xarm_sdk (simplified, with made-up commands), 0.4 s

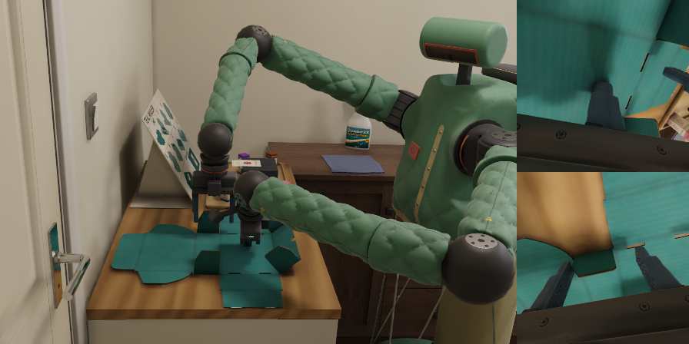R 766 36 48, 0 0 -100, -98 21 0, 81. L 697 123 15, -10 -50 -86, -18 -84 51, 0. Camera 1033 1337 647, -27 -90 -33, -96 27 4
right.set_servo_cartesian([766.1, 35.6, 48.2, -180.0, -0.2, -101.9])
right.set_gripper_position(622)
left.set_servo_cartesian([696.9, 122.8, 15.1, 149.6, -0.2, -11.6])
left.set_gripper_position(0)

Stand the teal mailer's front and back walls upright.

right.set_servo_cartesian([743.2, 40.8, 68.7, -181.1, -0.3, -101.9])
right.set_gripper_position(618)
left.set_servo_cartesian([696.7, 123.0, 3.7, 150.2, 0.0, -11.6])
